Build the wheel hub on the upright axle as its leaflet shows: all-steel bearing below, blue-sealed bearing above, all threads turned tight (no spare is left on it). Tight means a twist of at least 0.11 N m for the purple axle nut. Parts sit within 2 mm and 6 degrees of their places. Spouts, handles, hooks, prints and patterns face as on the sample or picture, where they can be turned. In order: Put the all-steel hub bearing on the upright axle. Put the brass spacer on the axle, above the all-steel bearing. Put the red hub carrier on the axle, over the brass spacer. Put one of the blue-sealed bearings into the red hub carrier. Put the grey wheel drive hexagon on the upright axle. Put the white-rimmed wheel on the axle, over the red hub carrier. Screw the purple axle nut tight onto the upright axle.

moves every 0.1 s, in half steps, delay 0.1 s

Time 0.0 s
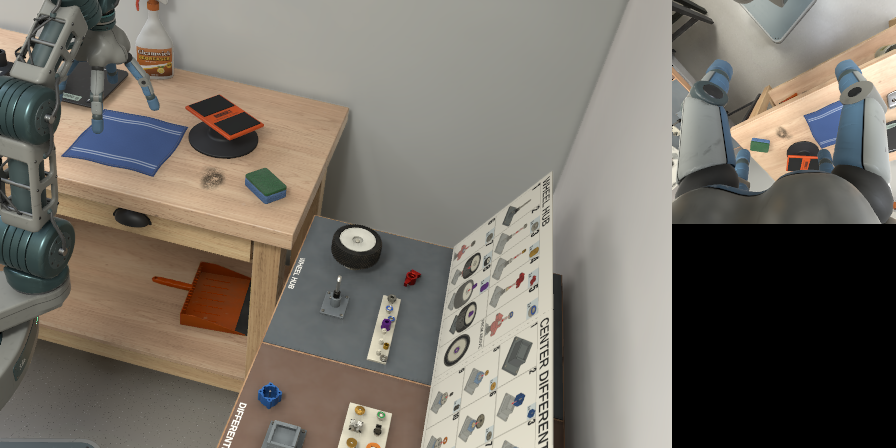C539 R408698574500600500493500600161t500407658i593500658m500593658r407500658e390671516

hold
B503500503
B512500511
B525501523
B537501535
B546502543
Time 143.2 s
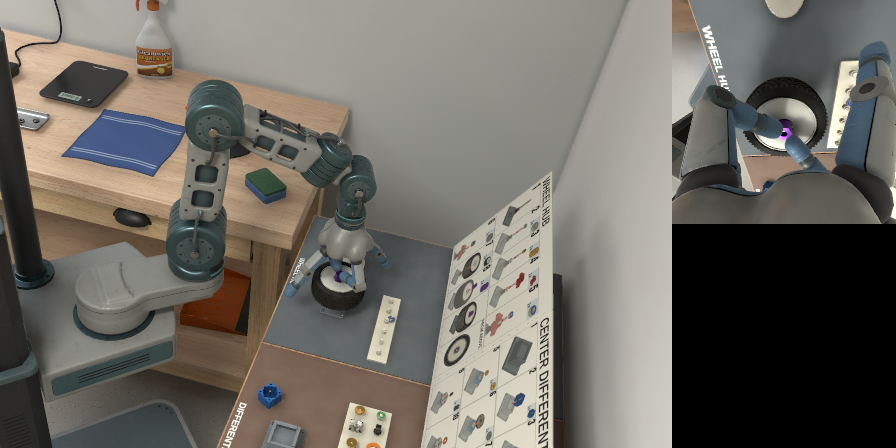C539 R532766532500600500531500405012t500485626i615500646m500515625r385500645e467671528

R502508500500596500500
R500508500500576500500
R500506500500538500500
hold
hold
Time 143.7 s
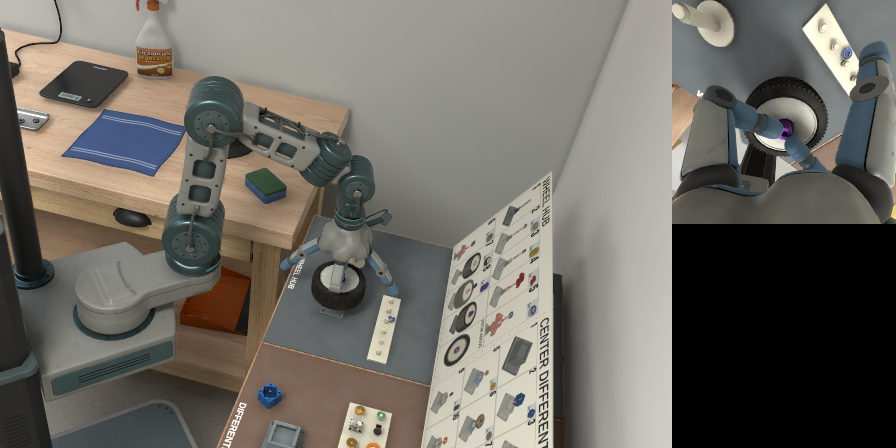C539 R532766533500600500480500402011t500485625i615500646m500514625r385500645e466671531

R500506500500532502500
R500506500500564502500
R500506500500578500500
R500506500500580500500
R500508500500580500500
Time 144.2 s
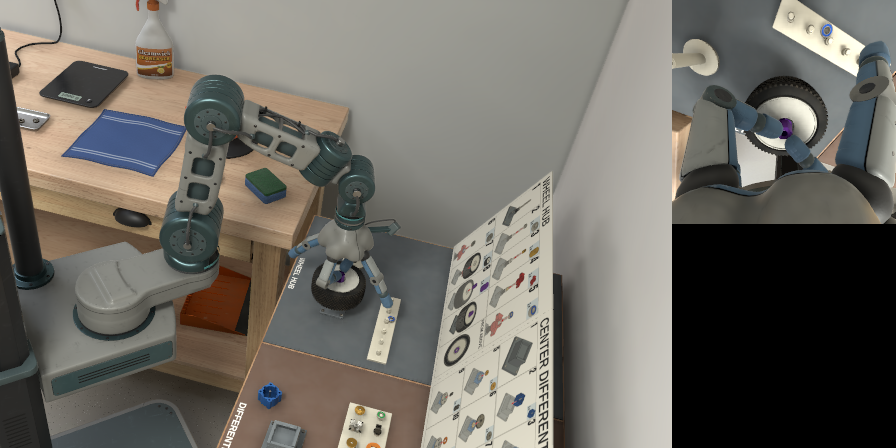C539 R532766533500600500435501424012t500485626i615500646m500515625r385500645e466672533

R502508498500576502500
R502508498500548502500
R502506496500518500500
R500506498
hold
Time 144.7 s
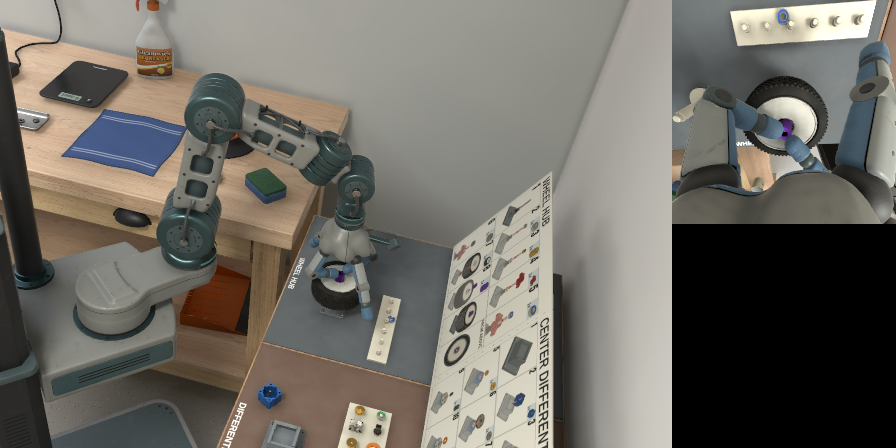C539 R532766533501600500412501453011t500485625i615500646m500515625r385500645e466672534

hold
R500506498500494502500m500500501
R500504498500482502500t500501500m500501500
R500504498500446500500t500498500m500502500
R500506498500408500500t500495500m500504500e503498482
R500504500500390500500
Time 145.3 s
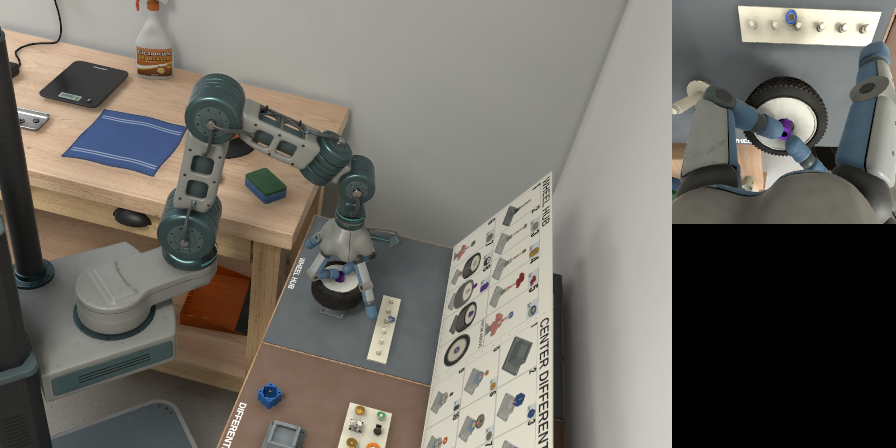C539 R532766532500600500427500432013t500484625i615500646m500516625r385500645e466672532

R500502500500386500500
R500500500500386500500i502500498m500502501r498500499
R500500500500388500500t500499501i505500496m500502501r495500496
R500500498500390500500i507500495r494500495
R500500500500390500500t500499501i506500495m500502501r494500495
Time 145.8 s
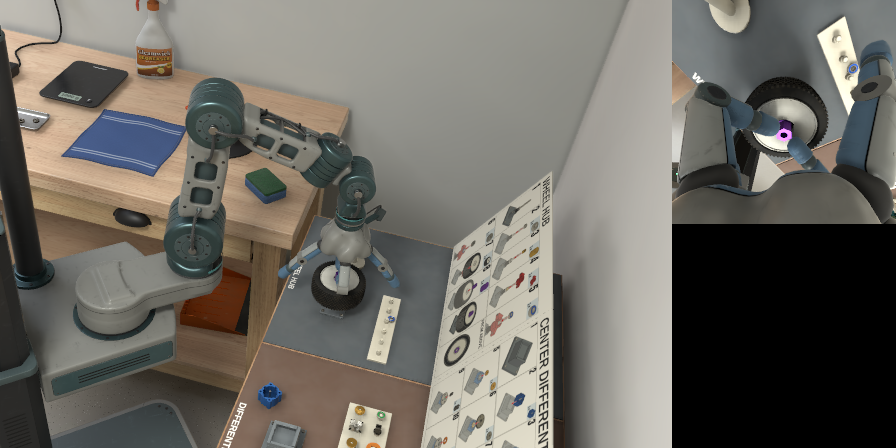C539 R532767532500600500520500402021t500480626i618500643m500520626r382500643e467671528

R500500500500388500500t500499501i504500496m500501501
R500500500500388500500r497500498
R500500500500390500500i501500499
R500500500500390500500i501500499
R500500500500388500500
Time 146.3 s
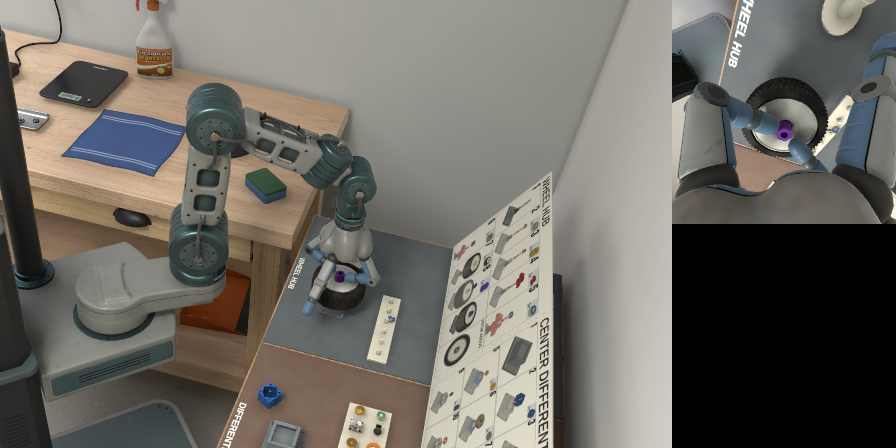C539 R532767533500600500594500465023t500479627i623500639m500521627r376500638e467671523

R500500500500388500500
R500500500500390502500
R500502500500390502500
R500502500500390500500
R500500498500394498500t500505500m500495500
